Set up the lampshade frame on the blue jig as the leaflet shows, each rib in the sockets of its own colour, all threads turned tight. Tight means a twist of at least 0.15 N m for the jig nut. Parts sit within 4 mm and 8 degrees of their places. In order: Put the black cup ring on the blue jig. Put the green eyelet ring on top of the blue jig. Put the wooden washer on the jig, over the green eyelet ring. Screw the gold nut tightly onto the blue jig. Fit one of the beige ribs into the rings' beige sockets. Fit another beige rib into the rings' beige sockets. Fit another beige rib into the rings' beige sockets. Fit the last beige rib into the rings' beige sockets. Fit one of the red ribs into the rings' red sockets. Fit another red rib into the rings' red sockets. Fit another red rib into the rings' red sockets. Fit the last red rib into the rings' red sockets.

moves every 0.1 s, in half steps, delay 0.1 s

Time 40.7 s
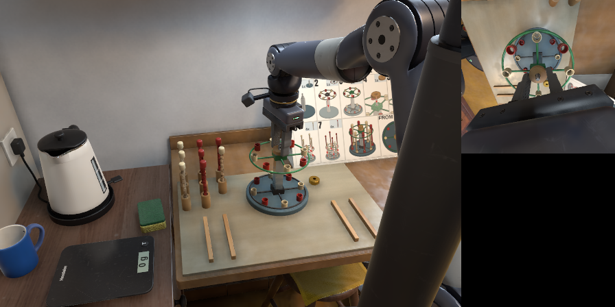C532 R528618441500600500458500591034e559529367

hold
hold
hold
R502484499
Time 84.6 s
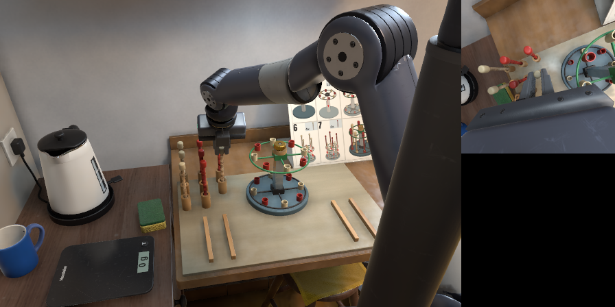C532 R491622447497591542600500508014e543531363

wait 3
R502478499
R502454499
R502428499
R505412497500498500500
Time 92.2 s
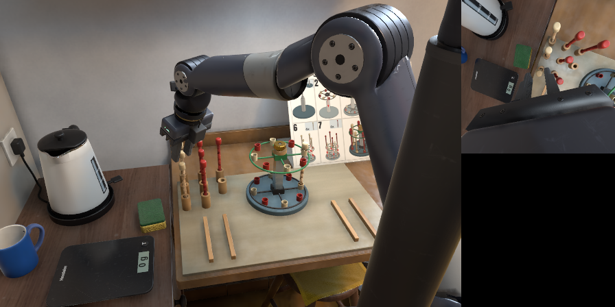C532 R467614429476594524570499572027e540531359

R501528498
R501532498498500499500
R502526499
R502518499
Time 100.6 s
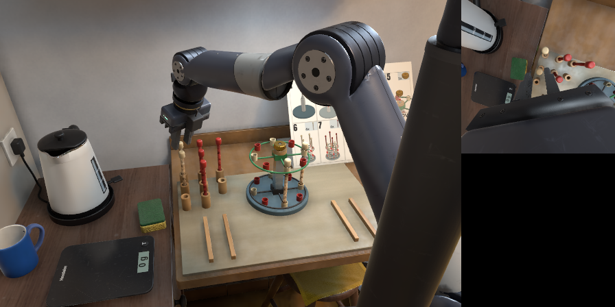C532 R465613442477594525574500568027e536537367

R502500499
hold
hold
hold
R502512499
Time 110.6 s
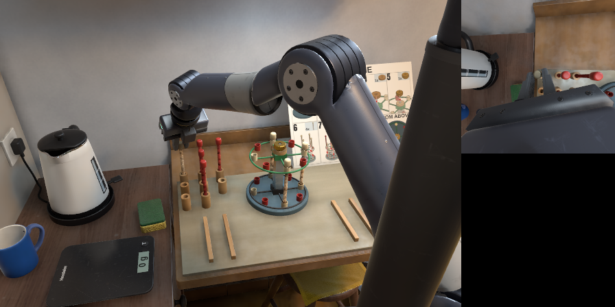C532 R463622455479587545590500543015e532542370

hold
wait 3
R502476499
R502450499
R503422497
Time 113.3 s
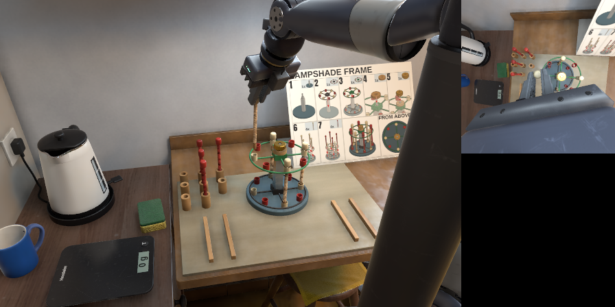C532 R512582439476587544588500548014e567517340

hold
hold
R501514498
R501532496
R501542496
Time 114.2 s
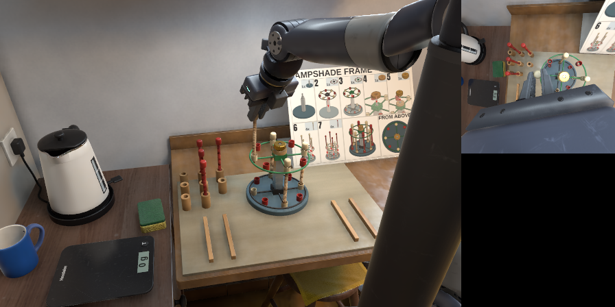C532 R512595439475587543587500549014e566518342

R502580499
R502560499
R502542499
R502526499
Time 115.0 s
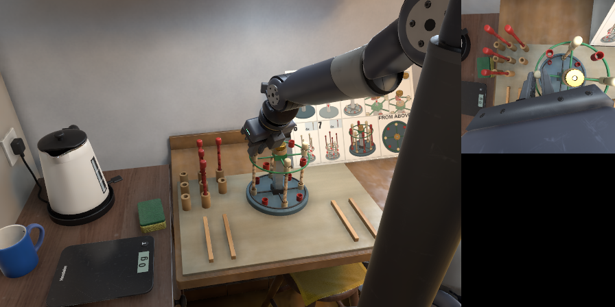C532 R512617438475587543587501549014e562520350

R502500499501500498513
R502498499
hold
hold
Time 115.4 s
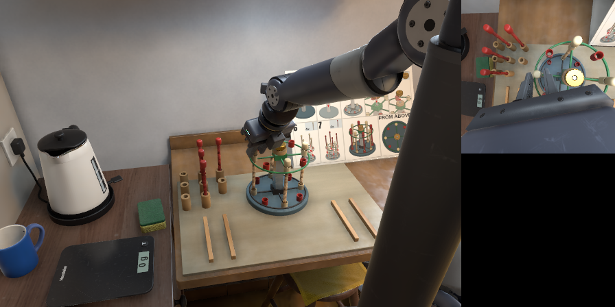C532 R512617438476587544587500549027e561520350

R501488498
R501468498
R494456506498500499500
R479456521496498499500
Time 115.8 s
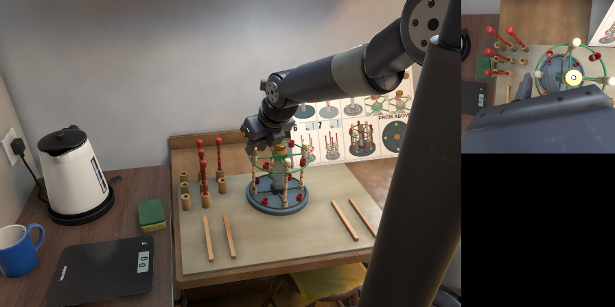C532 R512614438476587544587500549027e562520349

R457468537496496499500
R438482554494496498500
R429498562495496496500
R428510564495496496500
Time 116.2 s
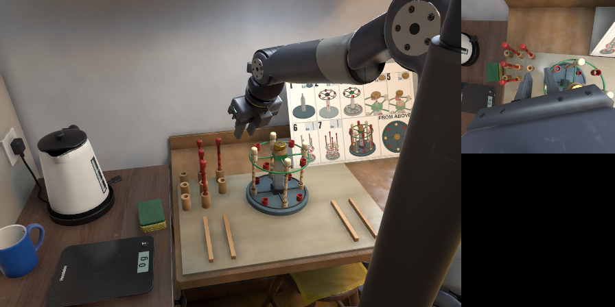C532 R503607446476588540586500551027e558523355

R442516553496496499500
R459524538498496499500
R479524521498496499500
R491518508
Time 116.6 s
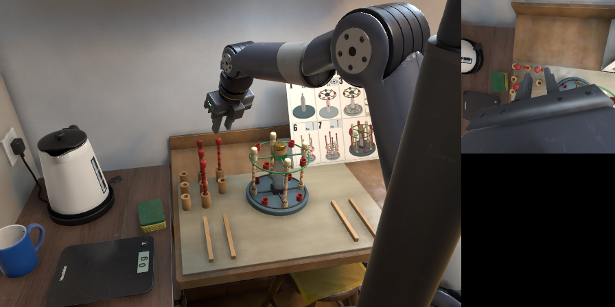C532 R491611457477590537585500553027e548532368

R499508502
hold
hold
hold
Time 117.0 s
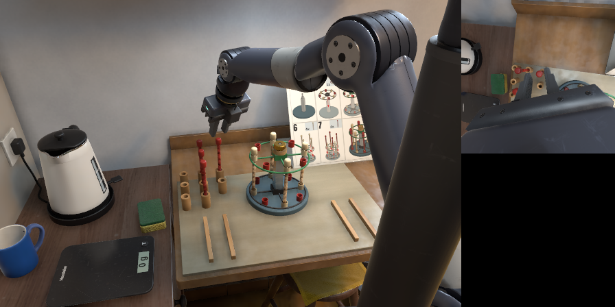C532 R488614459477591535584500554027e546534370

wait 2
R501512498
R501526498
R502532499
R502526499
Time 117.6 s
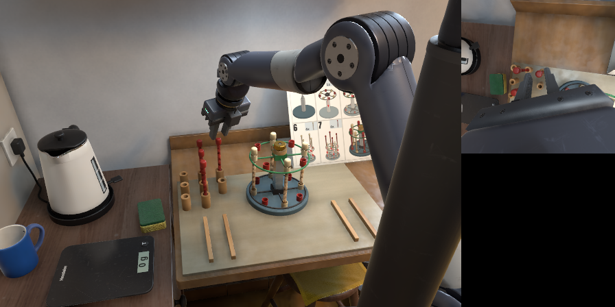C532 R488617459477591535584500554027e546535371

R502518499
R501510498
hold
hold
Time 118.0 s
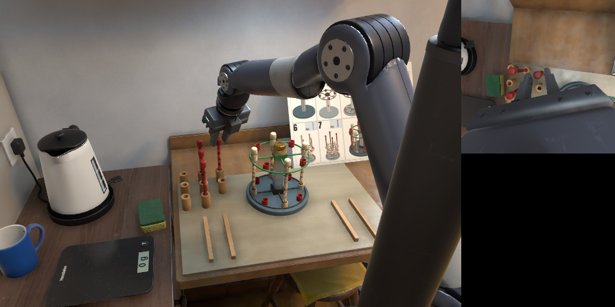C532 R488622459477591535584500554027e545536372

R502498499500500500473
hold
hold
hold
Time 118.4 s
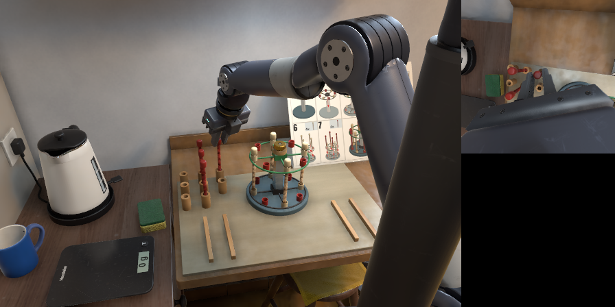C532 R488622459477591535584500554016e545536372

hold
hold
R502476499
R503450497
R503424497
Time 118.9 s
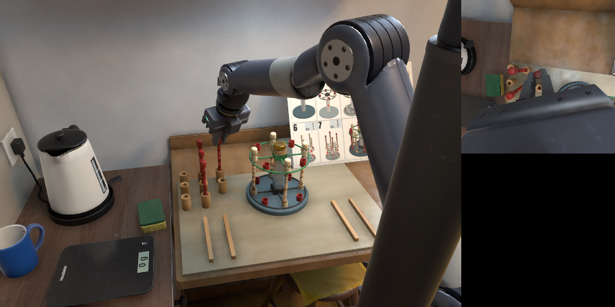C532 R488621459477591535584500554014e545535372

R506408495500504500500
R516400490500508500500
R529400481500508500500
R547408475500510500500
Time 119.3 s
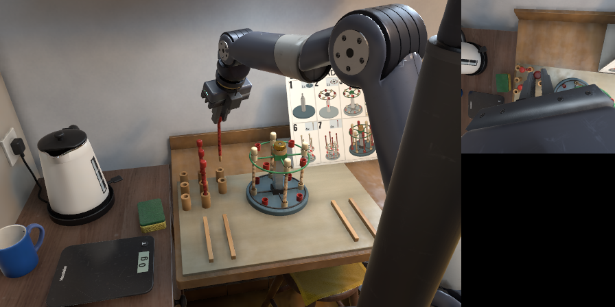C532 R489605459478591536585500552014e548531367

R562418469501510498500
R575432460501510498500
R582446456500510500500
R587458453500510500500
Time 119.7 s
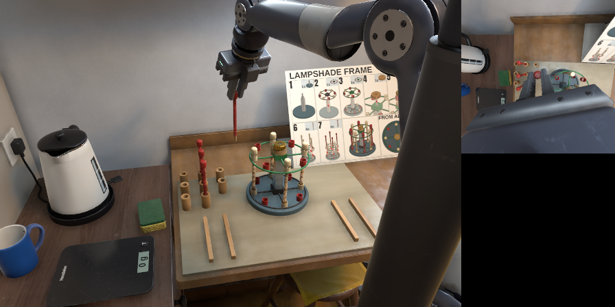C532 R502584452481591538589499545014e557524357

R590468450500510500500
R592476451498508499500
R594482451498508499500
R594494451500510500500
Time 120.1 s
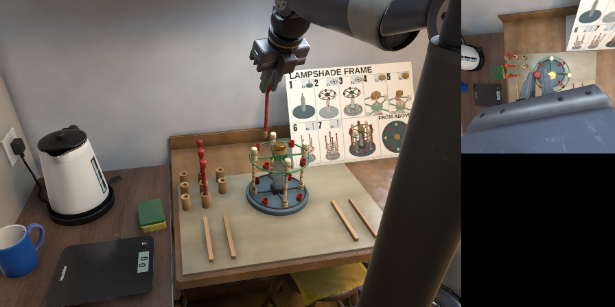C532 R521577442484591539592500539014e567517342

R585506453501510498500
R565520465501510498500
R540530479498508499500
R519528491
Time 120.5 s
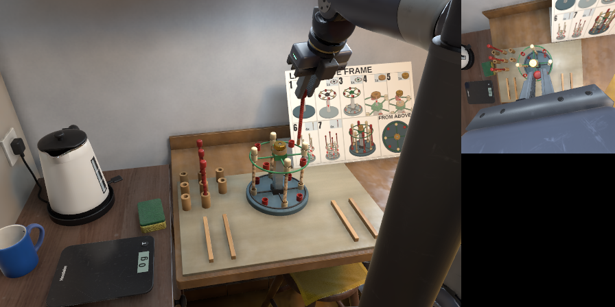C532 R538577434486590540594500533014e574515329

R507518498500502500500
R502508501
hold
hold
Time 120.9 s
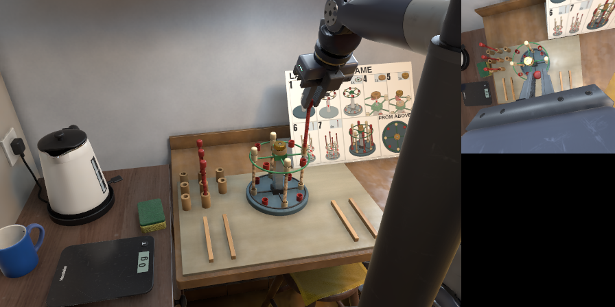C532 R542582432488591540595500530014e575515328

R501498498
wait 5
R500500500
hold
hold
hold
R502514501
R502528501
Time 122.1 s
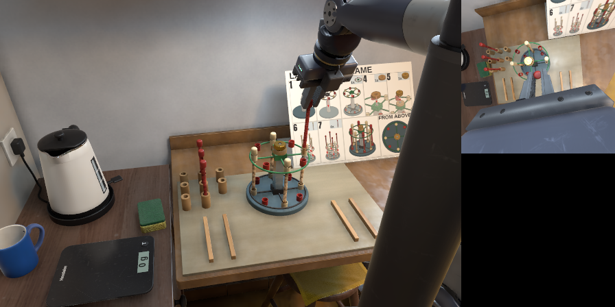C532 R541582432488591540595500530014e575515328

R502532501
R502534499
R502548499
R502562499
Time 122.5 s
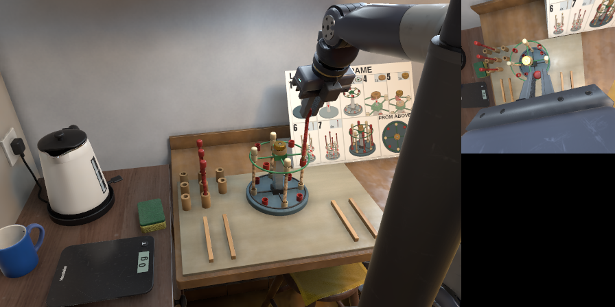C532 R541589432488591540595500530014e574515329

R502576499
R502586499
R501574498
R501556498
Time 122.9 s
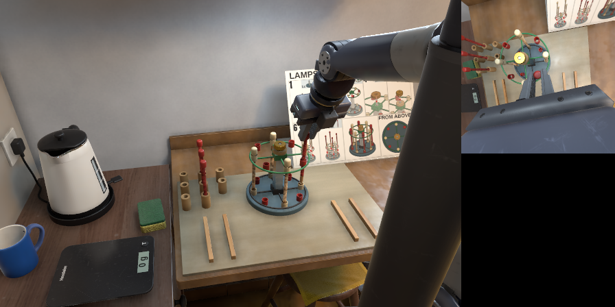C532 R542605432488591540595500530014e573516335

R502542499
R502532501
R502520499
R502512499
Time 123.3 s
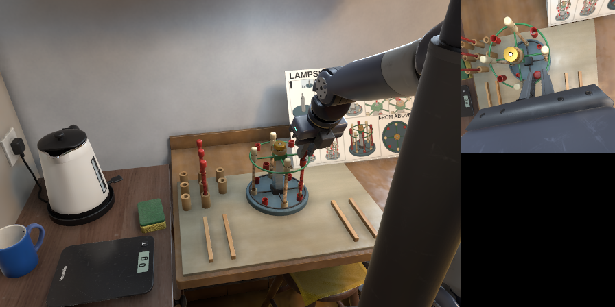C532 R542616432487591540595500530014e571517339

hold
R500502500
hold
hold
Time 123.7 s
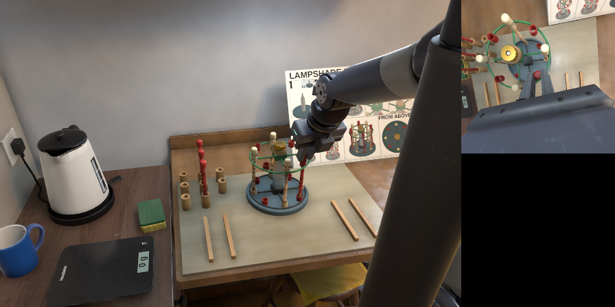C532 R542617432487591541595500530014e571517340

R502502499500500500513
hold
R502500501
hold
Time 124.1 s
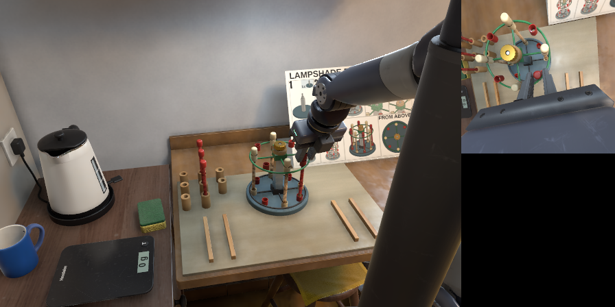C532 R542618432488591541595500530025e571517340

R501494498
R501476498
R494454498500496500500
R473444498500490500500
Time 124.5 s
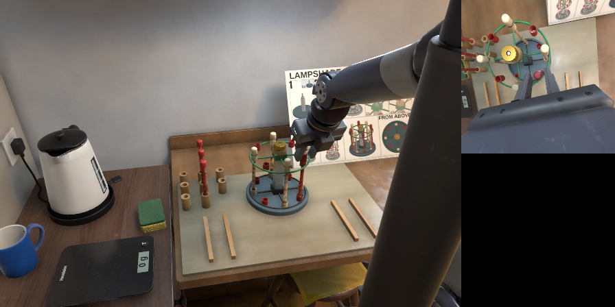C532 R542615432488591541595500530027e571517339

R446448498500484500500
R418462500500480500500
R398480500500480500500
R389496500499482502500
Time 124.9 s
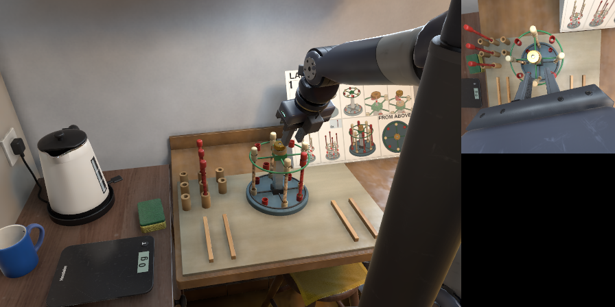C532 R530605432483591539591499540027e570516337

R389504500499482502500
R391508500500482500500
R389512500500482500500
R392516499499482502500
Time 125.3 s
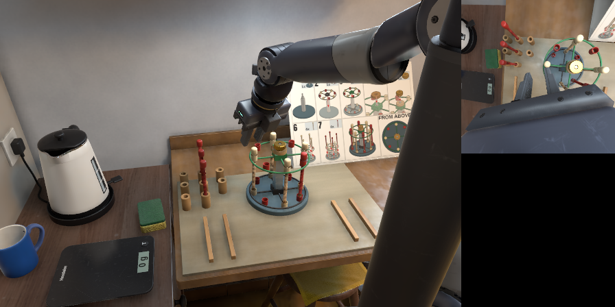C532 R509605432479591536586499551027e562519345

R398522498499482502500
R419526498499484502500
R446526500501486502500
R471520500
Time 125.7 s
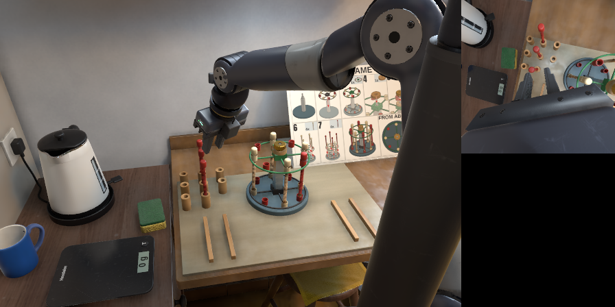C532 R484610431474591532578500563027e551524353

R490514499500496500500
R501508498500498500500
hold
hold
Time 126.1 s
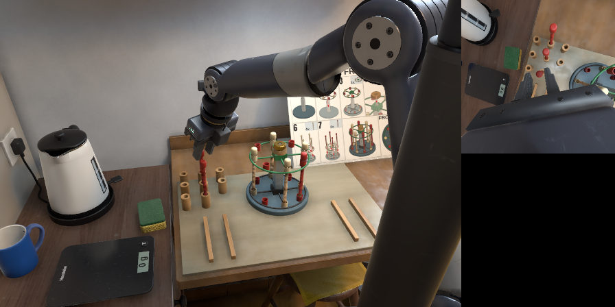C532 R480614431473591532575500566027e548525355

hold
hold
R501512498
R501526498
R502530499
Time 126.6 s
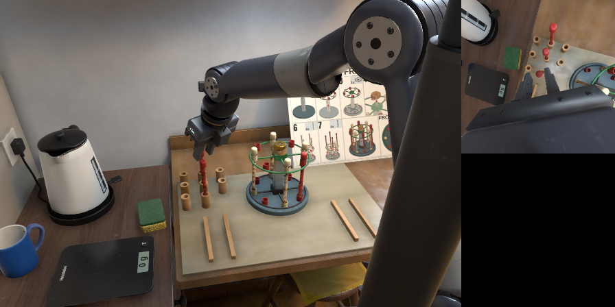C532 R480614431472591532575500566027e548526355

R503526497
R503518497
R502510499
hold
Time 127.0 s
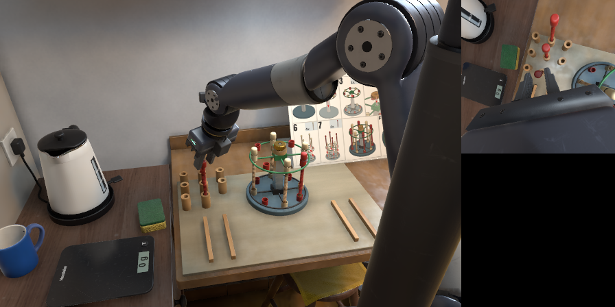C532 R480621431472591532575500566027e547527357

hold
R501498498500500500473
hold
hold
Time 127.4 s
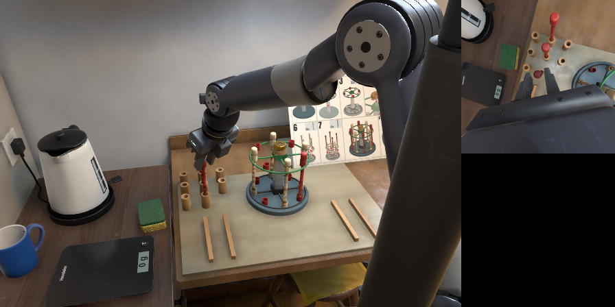C532 R480622431472591532575500566027e547527357

hold
hold
hold
R502476499
R502452499
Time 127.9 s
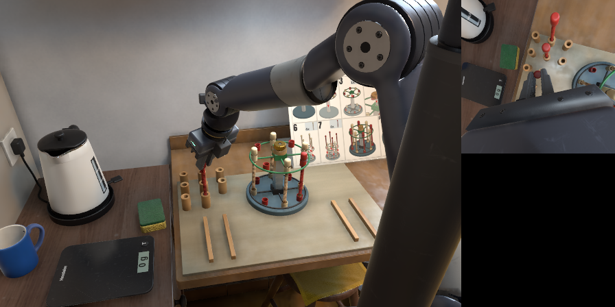C532 R480622431472591532575500566014e546527357

R504424499500502500500
R508406502500506500500
R519398506499510502500
R534400512499514502500
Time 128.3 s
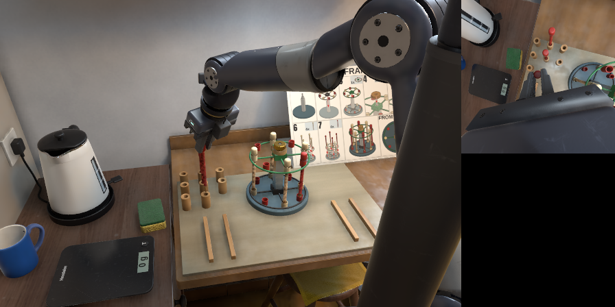C532 R480610431473591532576500565014e550524353

R552408520500516500500
R567420527500518500500
R581434531500518500500
R590450534500516500500
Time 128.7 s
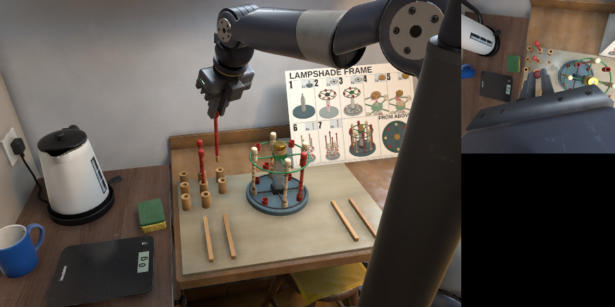C532 R491587436476591535583501555014e557521348

R595462537500516500500
R597470538501516498500
R601476539501514498500
R601484539500514500500
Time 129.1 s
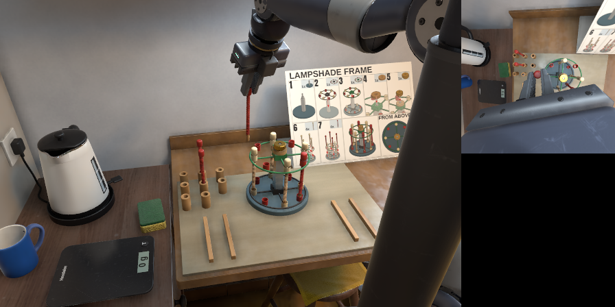C532 R511578444481591537589501545014e563519347

R601494539500516500500
R593506537500518500500
R569522527500516500500
R543532515500512500500
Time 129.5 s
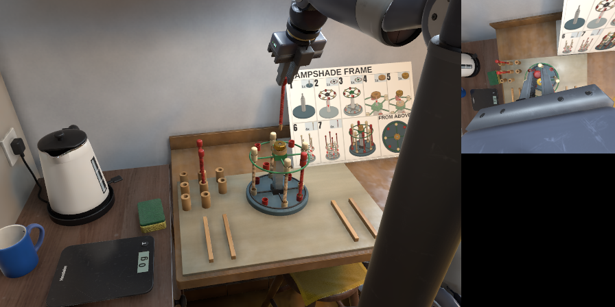C532 R532577453485591539594501534014e568519349

R521526506501508498500
R510516501
R502508499
hold
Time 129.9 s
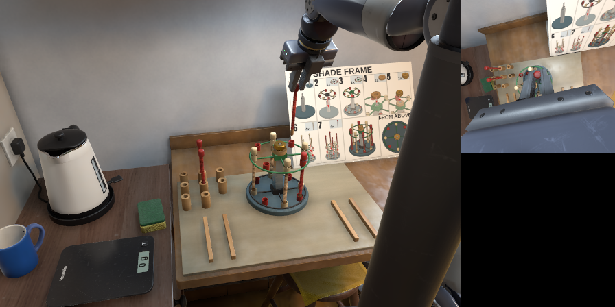C532 R538582455488591540596501528014e569519350

hold
hold
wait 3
R502514499
R503530497
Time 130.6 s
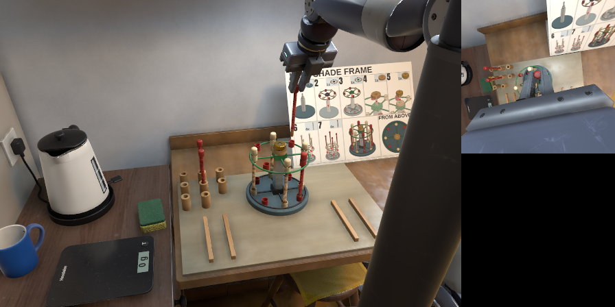C532 R538583455488591540596500528014e569519350

R501540496
R501548498
R501570498
R502588499
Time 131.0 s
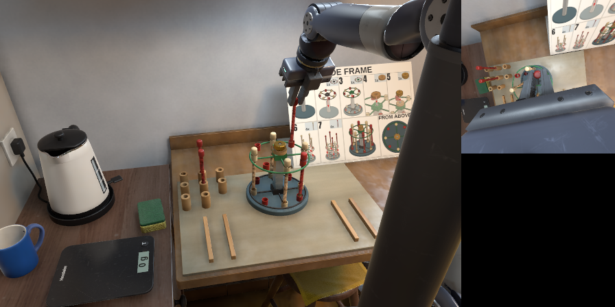C532 R538593455488591540596500528014e568520351

R502588499
R502578499
R501560498
R501542498
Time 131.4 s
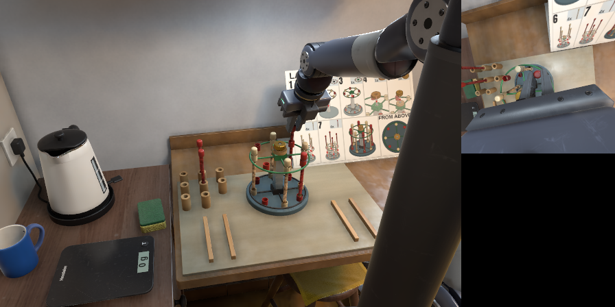C532 R538612455488591540596500528014e567522356

R502526499
R502516499
R502508499
hold
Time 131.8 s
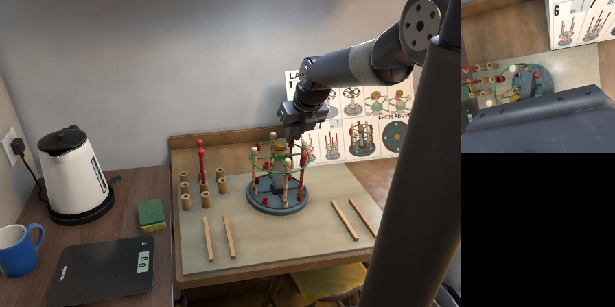C532 R538617455488591540596500528014e566523359

hold
R502502501500500500513
hold
R502500501
R501496498
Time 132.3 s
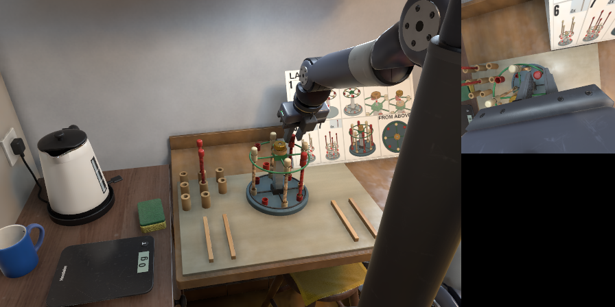C532 R538618455488591540596501528027e566523359

R501484498
R501464498
R487448496500494500500
R461446490500488500500
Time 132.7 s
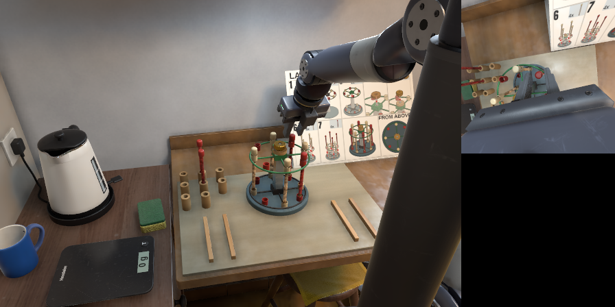C532 R537612455488591540596500529027e566522358

R433454486500482500500
R409470483500480500500
R395486481500482500500
R389498481502482501500
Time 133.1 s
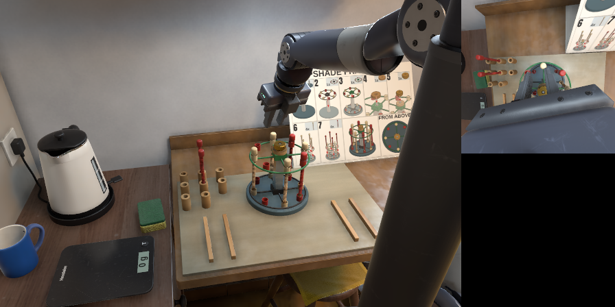C532 R521604452483591538591500541027e564522355

R391506481501482502500
R393510480499482502500
R395516481500484500500
R395520481500484500500
